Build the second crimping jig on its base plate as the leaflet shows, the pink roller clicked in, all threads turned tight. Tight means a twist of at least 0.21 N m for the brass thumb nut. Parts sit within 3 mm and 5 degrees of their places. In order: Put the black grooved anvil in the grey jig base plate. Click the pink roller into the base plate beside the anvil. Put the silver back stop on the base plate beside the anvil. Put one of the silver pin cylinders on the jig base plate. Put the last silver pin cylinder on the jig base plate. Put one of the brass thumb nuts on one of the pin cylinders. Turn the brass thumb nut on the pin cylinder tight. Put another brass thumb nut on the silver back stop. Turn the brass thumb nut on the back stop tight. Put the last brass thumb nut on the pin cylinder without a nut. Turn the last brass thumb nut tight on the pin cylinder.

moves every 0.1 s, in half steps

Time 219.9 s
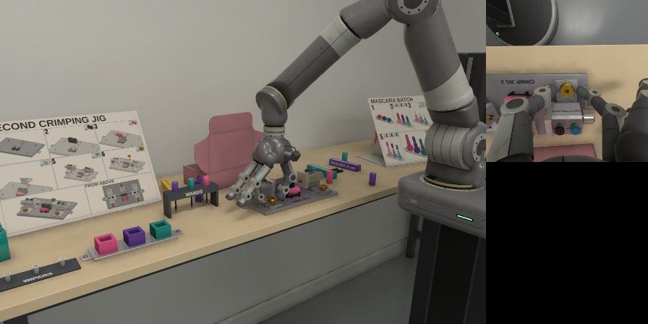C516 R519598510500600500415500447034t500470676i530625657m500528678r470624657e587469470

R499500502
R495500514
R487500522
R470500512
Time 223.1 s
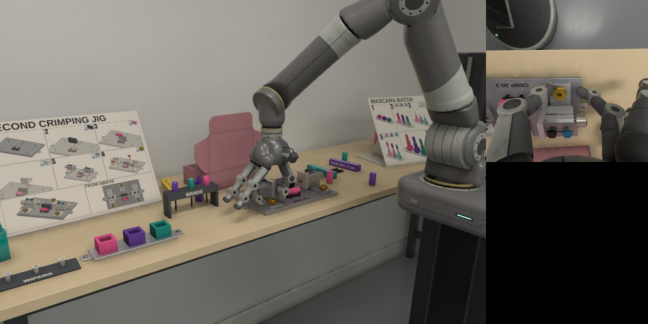C516 R519598504500600500415500447039t500465677i530625657m500527678r470624657e586470467

R562500515t500509498m500501500
R519502567t500504499
R472500577t500501500
R454500540m500492498
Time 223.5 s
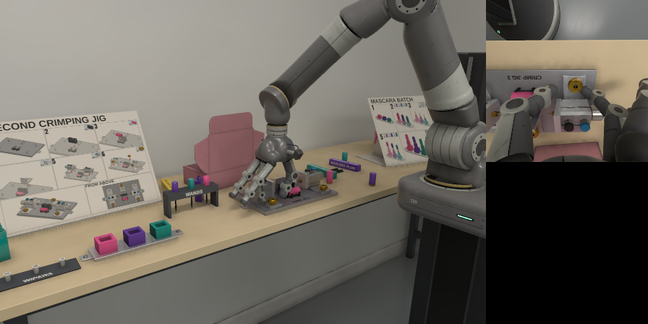C516 R521598514500600500415499447043t500470676i530625657m500536680r470624657e587469472

R463502491500498500500m500489498
R481498474502488500500m500496500
R498498484502476500500m500499500
R504498493500472500500m500501500e511494503
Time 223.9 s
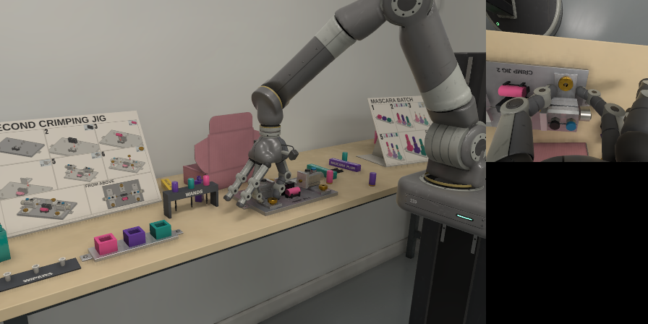C516 R517598512501600500421501439034t500470676i530625657m500527678r470624657e584470471

R507498494498472500500
R508498492500470500500
R507500494500470500500
R507500494500472500500
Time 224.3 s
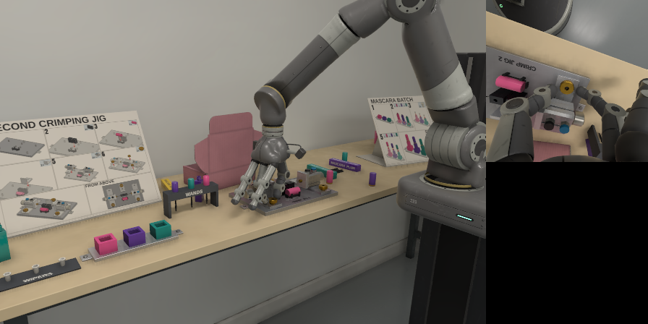C516 R518598510500600500438500421035t500470676i530625657m500528678r470624657e587469473

R507498494500474500500
R505498495500484500500
hold
hold
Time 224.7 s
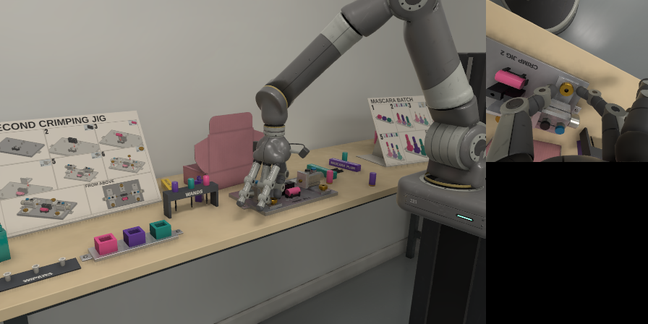C516 R519598510500600500447500415035t500470676i530625657m500528678r470624657e588468474

R500500500500500500500
Rt500505499m500496500
R500502502t500506499
Rm500496500
R500502500t500505500m500495500
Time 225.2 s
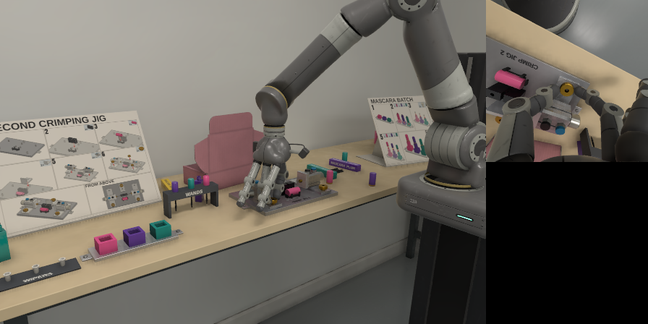C516 R519598510500600500447500415025t500475676i530625657m500523678r470624657e588468474

R500502500t500504500
R500504500t500499500m500499500
R500504500500502500500t500512496i500496503m500481493r500498501
R500502498500514500500t500525489i500493506m500463481r500495504
R500502500500526500500t500534483i500493506m500451470r500491507
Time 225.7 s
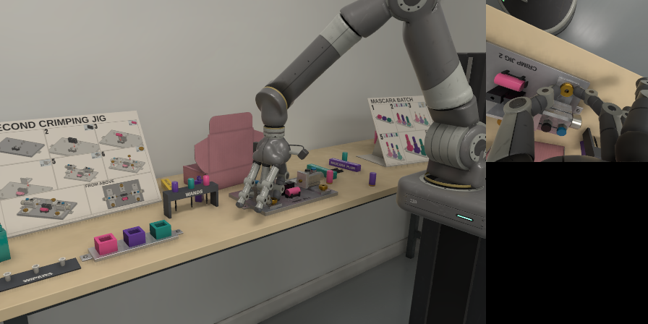C516 R519598510500600500441500420021t500476675i530621660m500521677r470618663e588468474

R500500500500532500500i500492506m500453471r500492506e494506485
R500500500500534500500t500533483i500492506m500452471r500495504
R500500500500534500500i500492506r500498501
R500500500498532500500t500532484i500492505r500499500
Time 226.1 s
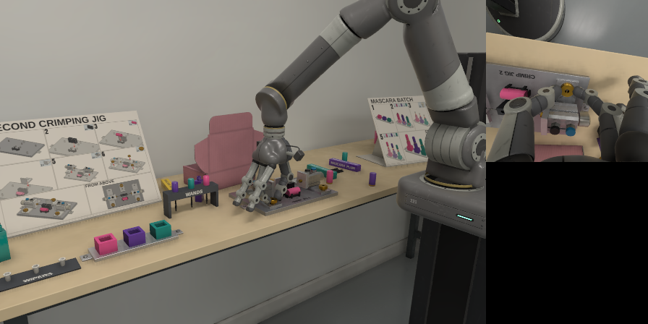C516 R519598510500600500422500437019t500478674i530612667m500521677r470609670e587469471

R498502500500532502500i500492505
R498502500500534502500i500492505r500495503
R498502499500534500500i500492505r500493504
R498502500500534500500i500492505r500493504
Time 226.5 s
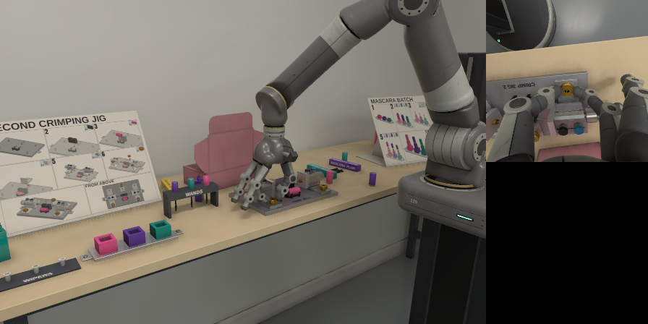C516 R519598510500600500409501458019t500478674i530602673m500521677r470603673e586470468

R498502500498534500500
R500504500498532500500t500531485i500497501r500496502e494508483
R504512501500522500500t500524488m500460475
Rm500459474r500497501
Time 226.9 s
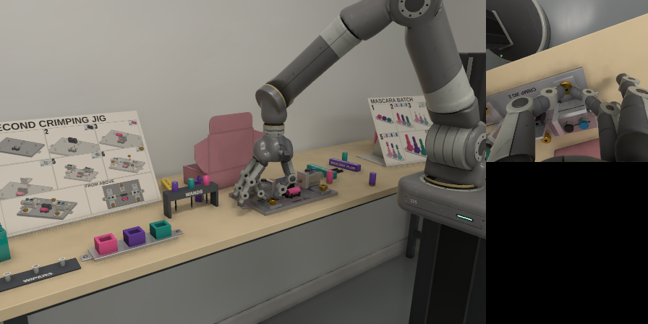C516 R519597510500600500403500475007t500485672i530597675m500515675r470599675e586471465

Ri500497501r500497501
hold
R498500500500500500500r500497501
hold
hold
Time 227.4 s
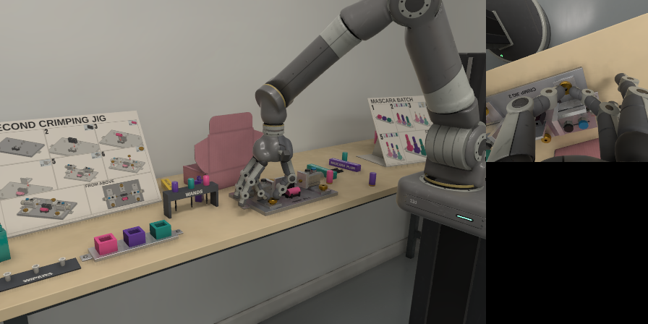C516 R518597510500600500403500475007t500484672i530595676m500514675r470595676e586471465

hold
R500500500500500500500
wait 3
Rt500525487
R502504501t500521490i500503498m500465479r500504498
R504510501500502500500t500507497i500515492m500484492r500515492
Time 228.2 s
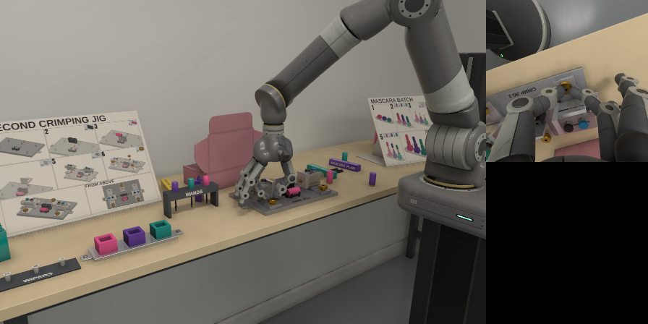C516 R519597510500600500403500475007t500484672i530595676m500514675r470595676e586471465

R504512501t500491503i500517490m500506501r500520489
Rt500486504i500522486m500513503r500522486
R504512501t500483504i500519486m500516503r500518487
Rt500480505m500516503
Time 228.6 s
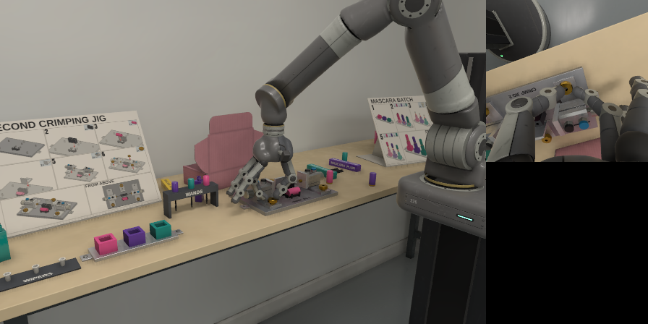C516 R519597510500600500403500476017t500483672i530617663m500523677r470618662e586471465

Rt500478506m500506501
Rt500477506m500500501
Rt500480505m500497500r500501499
Rt500499501
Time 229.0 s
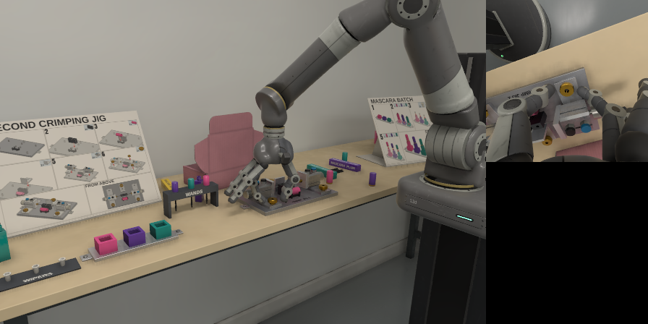C516 R519598510500600500403500476043t500462677i530624657m500529679r470624658e585471465

Rt500507499
hold
R500502500498490500500t500507499
R502504500498476499500t500504499
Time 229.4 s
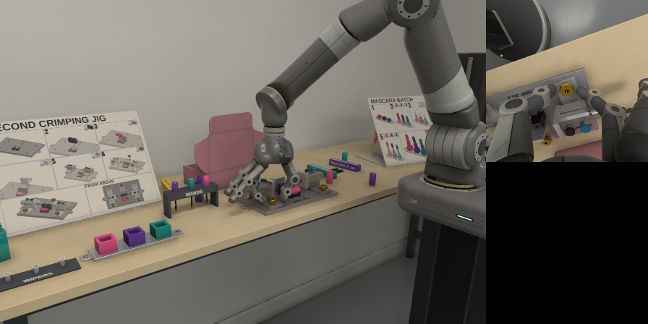C516 R519598510500600500404500473036t500468677i530624657m500528678r470624657e585471466

R504504501500468498500
R502502500500464500500
R500500500500464500500
R500500500500464500500
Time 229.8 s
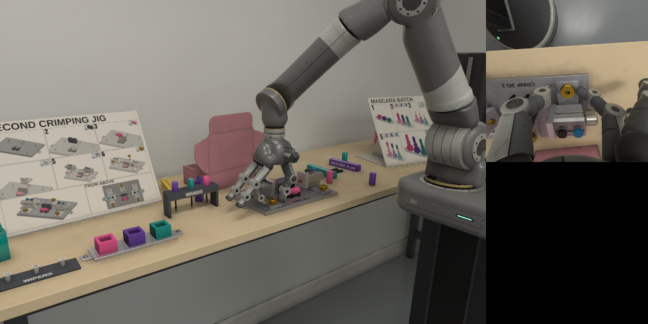C516 R520599510501600500413500451034t500470676i530624657m500528678r470624657e586470469

R500500500500464500500
R500500500500466500500
R500500500500474500500
hold
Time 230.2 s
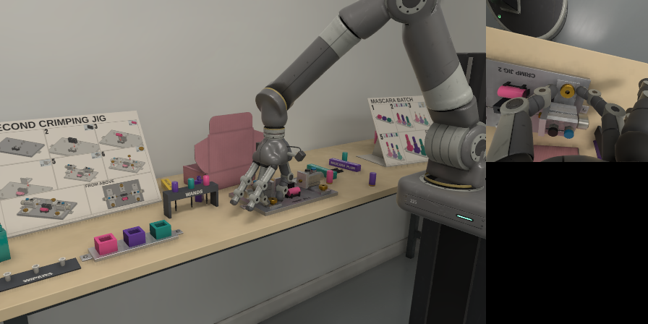C516 R520599510501600500428500430034t500470676i530624657m500528678r470624657e587469472

hold
Rt500501500m500499500
R498496500t500505500m500495500
R498492499500500502500
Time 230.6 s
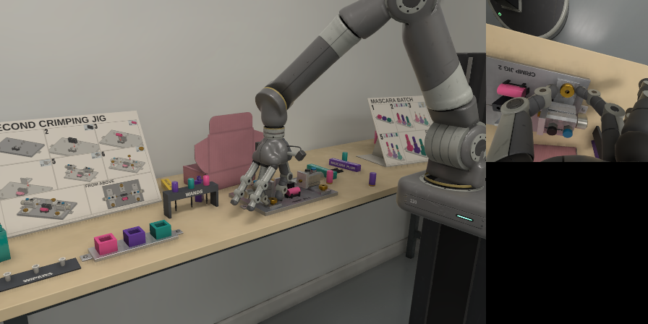C516 R519599510501600500430500428032t500471676i530624657m500527678r470624657e587469472

Rt500505500m500495500
R500500500t500505500m500495500
R500504500t500500499m500495500
Rt500507497i500499501m500489496r500499501
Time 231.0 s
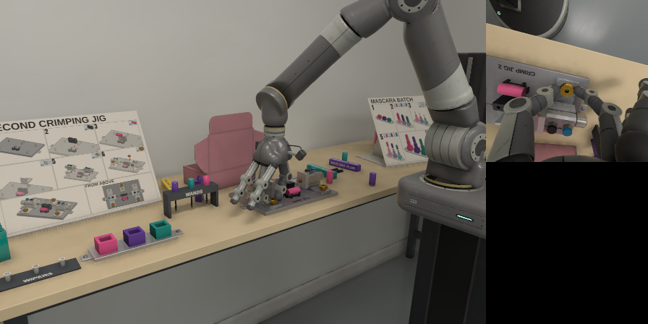C516 R519598510500600500430500428025t500475676i530624657m500522679r470624657e588468472

R500502500500502500500t500520492i500495504m500470486r500494505
R500502500500506500500t500532485i500493506m500455473r500493506
R500500500500516500500t500534483i500492506m500452470r500492506
R500500500500528500500t500534483i500492506m500452470r500492506
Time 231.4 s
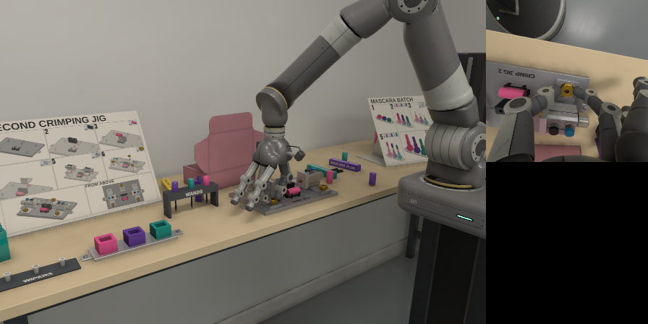C516 R519598510500600500424500435020t500477675i530617663m500520677r470617663e587469472

R500500500500534500500i500492506r500492506e496506483
R500500500500536500500i500492505r500492505
R500500500500536500500i500492505r500492505
R498500500500536500500i500492505r500492505
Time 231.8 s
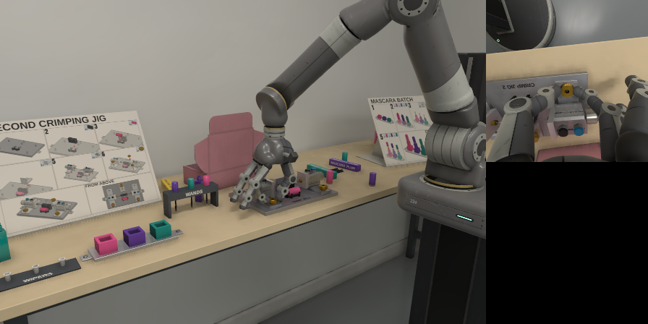C516 R519598510500600500409500458020t500477675i530608669m500521677r470608669e586470468

R498500500500536500500t500532484i500492504m500451470r500492505
R500500500500532500500i500492504r500492505
R500500500500520500500i500493504r500493504
hold
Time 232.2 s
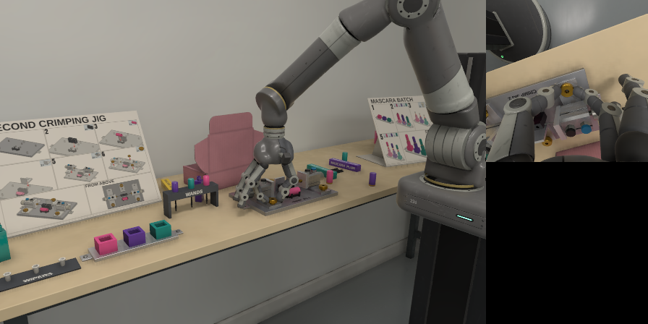C516 R519598510500600500403500476020t500477675i530600673m500521677r470600674e586471466

Ri500496503r500497501
Ri500496502
Rt500525489i500497501m500461480
Rt500509497i500501500m500486495r500501500
R500498500t500499500i500503499m500501500
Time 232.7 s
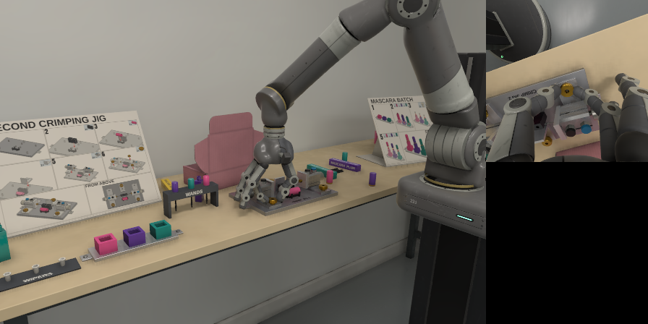C516 R519598510500600500403500476021t500477675i530596676m500521678r470597675e586471466

Rt500498500m500502500r500501500
Rt500497500i500501499m500503500
Rt500496500m500503500
Rt500489500i500513492m500511500r500513492
Ri500517490m500509500r500516490
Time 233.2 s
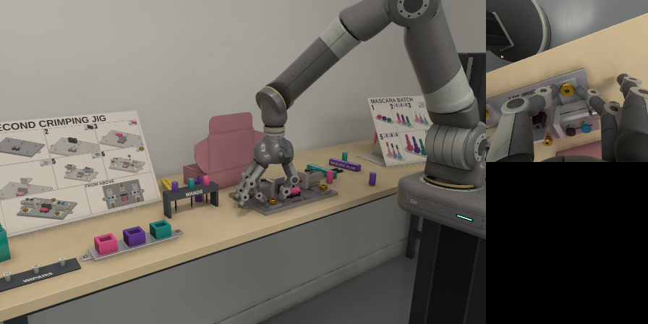C516 R519598510500600500403500476032t500471675i530600674m500526678r470600675e586471466

Rt500493501i500516490r500516490
Rt500502501i500517487m500497500r500518486
R500498500500490502500t500506499i500511492m500489498r500511491
R498494500500476502500t500501500i500509493m500498500r500509492
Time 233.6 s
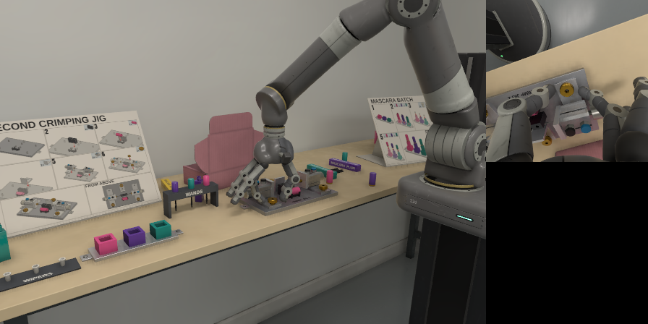C516 R519598510500600500403500475042t500466676i530619662m500531678r470618662e586471466

R500494500500470500500t500506499i500503498m500493498r500504497
R500498500500468500500t500517495i500497503m500478492r500497503
R500500500500470500500t500501500i500501499m500499500r500501500
R500500500500470500500t500498501m500506502
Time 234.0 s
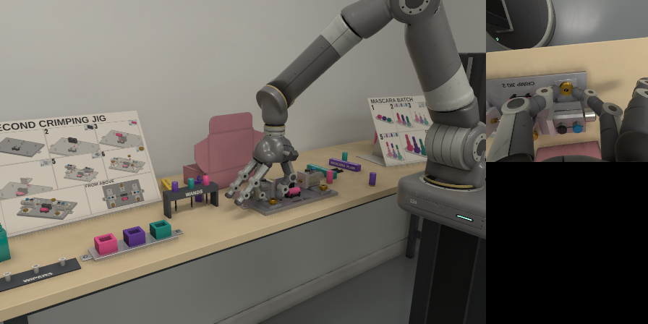C516 R519597510499600500413499451018t500476674i530623659m500518674r470622659e587469469

R502500500500470500500t500493502i500502498m500512504e501500504
R500500500500470500500r500501499
R500500498500470500500t500498501m500502501
R500500500500470500500
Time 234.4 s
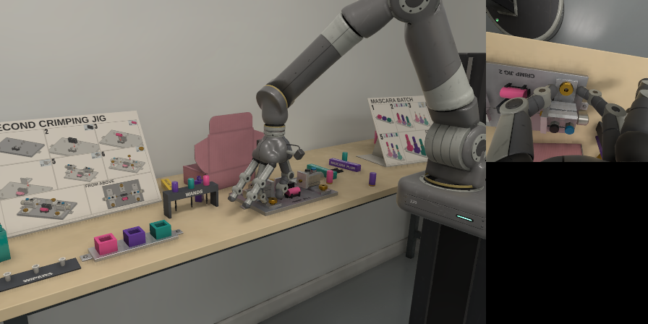C516 R519597510499600500425499434035t500470676i530624657m500529678r470624657e588469471

R500500500500480500500
hold
R500500500t500501500
hold
Rt500503500m500497500
R500502500t500506500m500494500
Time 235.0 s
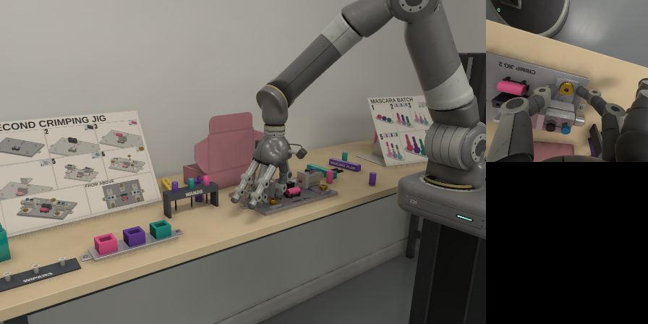C516 R519597510499600500433499426034t500471676i530624657m500528678r470625657e588468472

hold
R500504500t500506500m500494500
Rt500501500m500494500
R500502500t500504499m500494498
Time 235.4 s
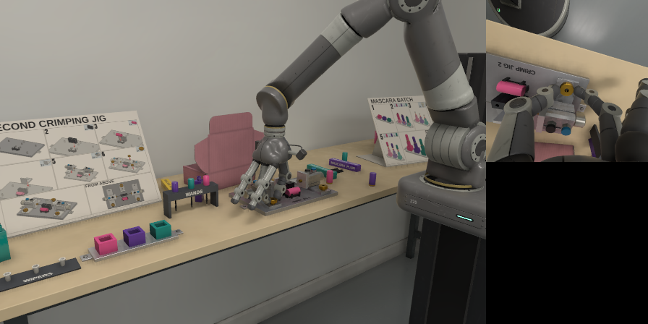C516 R519598510499600500433499426024t500475676i530624657m500522679r470625657e588468472

R500504500t500519493i500495504m500473488r500495504
Rt500532484i500493506m500455473r500493506
R500502500501502498500t500538479i500493506m500447464r500493506
R500502500500512498500t500537480i500492506m500448465r500492506
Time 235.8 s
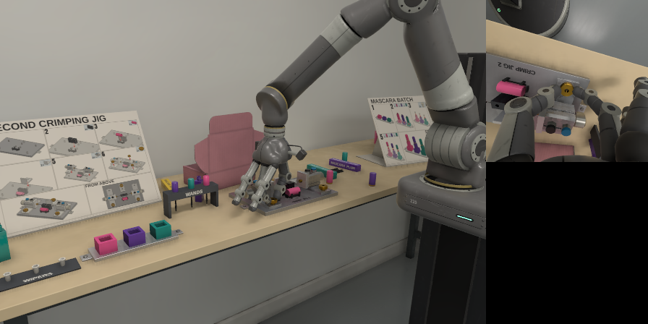C516 R519598510500600500432500426020t500477675i530619662m500520678r470619662e587469472

R500502498500522500500i500492506m500447465r500492506
R500502498500528502500i500492506r500492506
R500502498500532500500i500492505r500492505
R500502498500534500500i500492505r500492505
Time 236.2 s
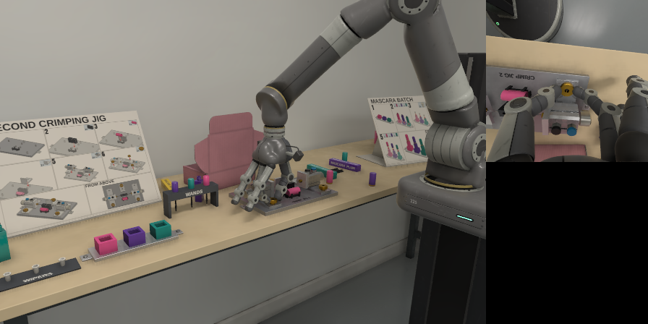C516 R519598510500600501420500440020t500478675i530610669m500520677r470610668e587469470

R500502498498534500500i500492505r500492505
R500502498498534500500i500492505r500492505
R500502498500534500500
R502504493500532500500
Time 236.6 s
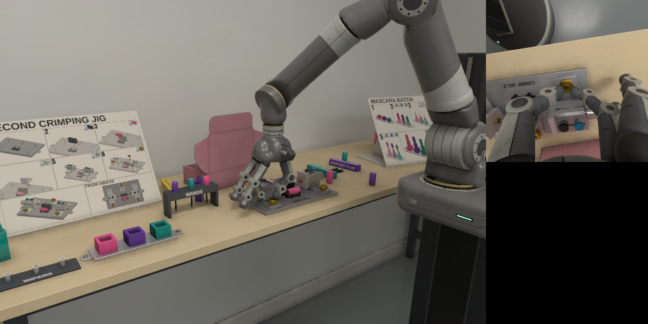C516 R518597511500600501408500461007t500485672i530601674m500515675r470601674e586470468

R508512492498532500500t500528485i500499500m500454469
R508512492498524499500
R506512490
R506512490498504499500i500498501
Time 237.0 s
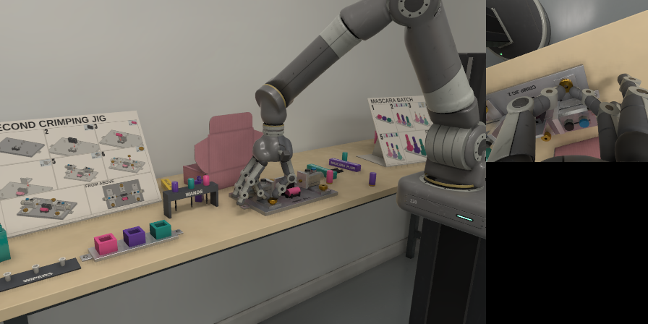C516 R518597511499600501403500475006t500485672i530599674m500514675r470599675e586471466

hold
Ri500497501
R506508490t500520490i500503498m500463478r500505497
R506502490t500501499i500515491m500489494r500513492
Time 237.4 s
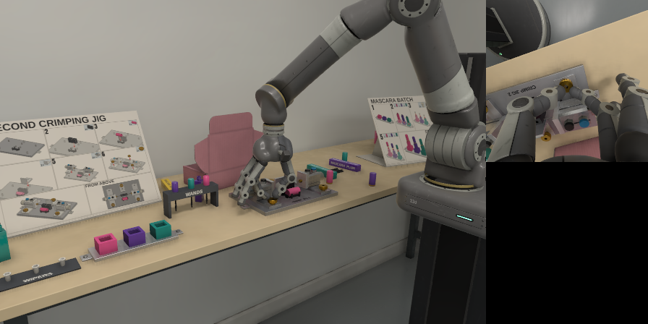C516 R518597511499600501403500475006t500485672i530597675m500514676r470600675e586470466

R506500490t500483504i500522486m500514502r500522484
Rt500479504i500520487m500520503r500519486
Rt500475504i500515489m500524503r500514489
Ri500509493m500513502r500507494
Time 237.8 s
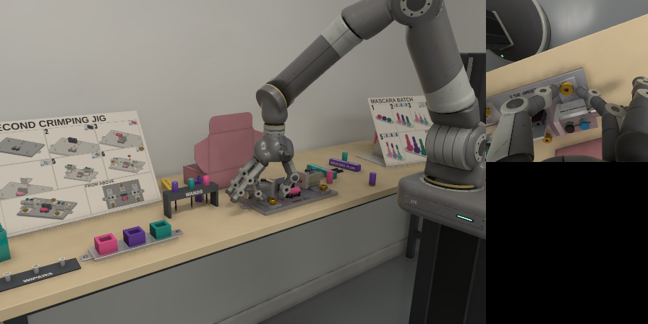C516 R519597510500600500403500476038t500469675i530620661m500530678r470621660e587470466

Rt500494500m500504500
Rm500499500
R501488498496502499500t500494500m500507500e503498497
R503456489489506497500t500485500m500515500
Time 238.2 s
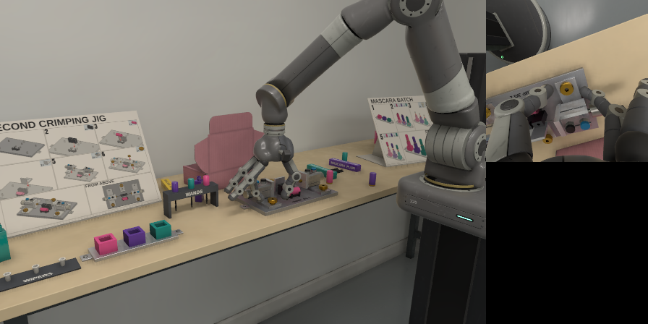C516 R519597510500600500403500476049t500462676i530625657m500535678r470624657e587470466

R506440482480508495500m500515500
R507458480472512495500
R505480480467514494500
R502490485466514494500
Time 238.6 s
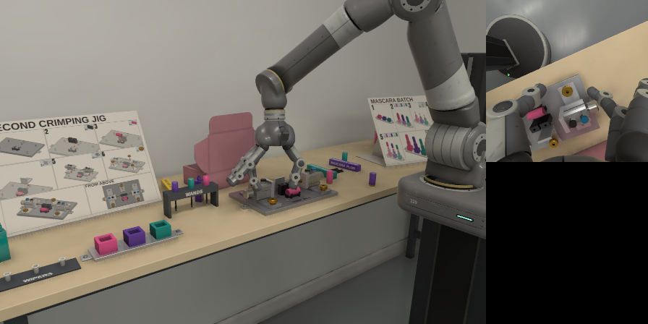C516 R521587505503598480401500485078t500448676i530625657m500550678r470624657e589468472

R504488493464514497500
R502480501464512497500
R505468503466514496500
R515450494468518498500
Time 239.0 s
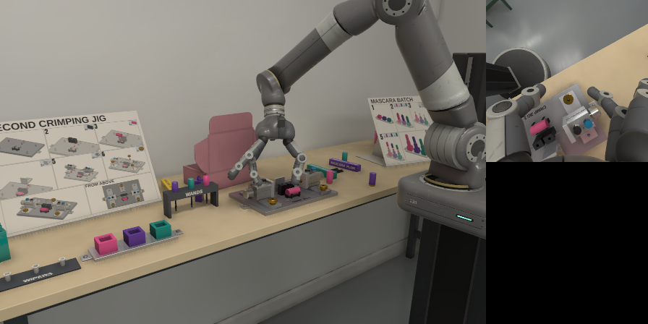C516 R521582504502590456400500495079t500448676i530625657m500550678r470624657e585469480

R525438485469520502500
R526442487469520502500
R518456491473516501500
R507478496485508500500
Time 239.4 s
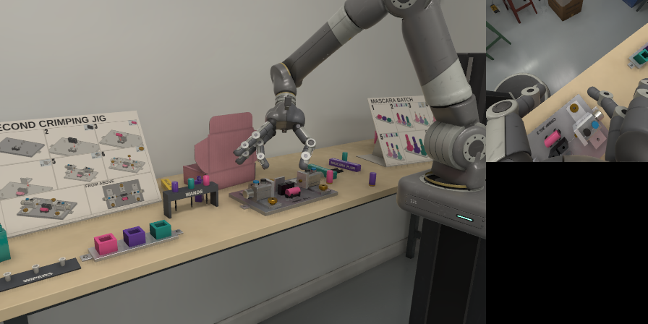C516 R526570501494579439400499509079t500448676i530625657m500550678r470624657e593465486

hold
hold
R500502500
hold
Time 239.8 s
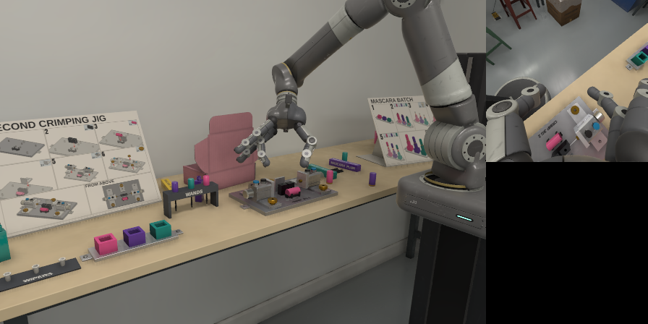C516 R526569500493577436401500511079t500448676i530625657m500550678r470624657e593465486

hold
hold
hold
hold
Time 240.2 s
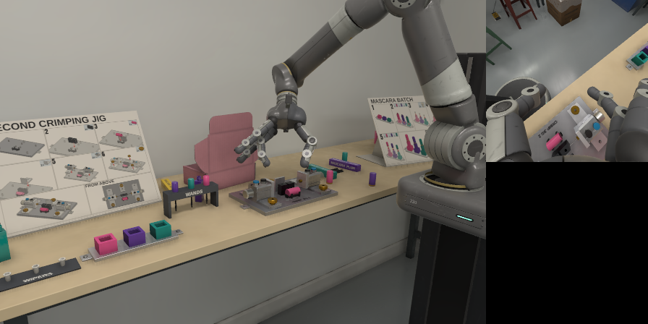C516 R526569500493577436401500510079t500448676i530625657m500550678r470624657e593465486

hold
hold
hold
hold
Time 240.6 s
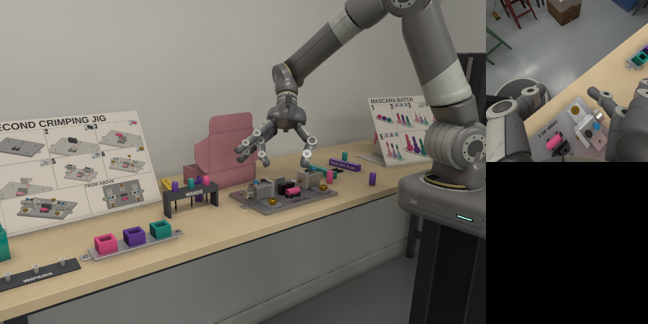C516 R526569500493577436401500510079t500448676i530625657m500550678r470624657e593465486

done
